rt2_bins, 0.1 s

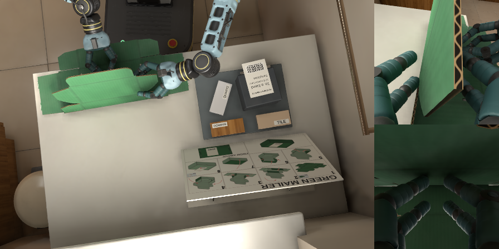R 430 -76 830, 82 18 -55, -21 98 0, 16, tips 18 -16 131, 19 16 131, -19 16 131, -19 -16 131. L 483 61 901, 19 -89 -41, -97 -25 8, 46, tips 19 31 131, 19 -31 131, -19 -30 130, -19 31 131. Base. Camera 752 208 2134, -12 0 -99, -3 100 0

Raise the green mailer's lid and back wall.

0 128 128 128 128 128 128 201 129 127 128 128 128 128 128 128 128 128 128 128 122 127 125 131 115 122 150 128 128 128 128 128 128 128 128 128 128 128 128 128 128 128
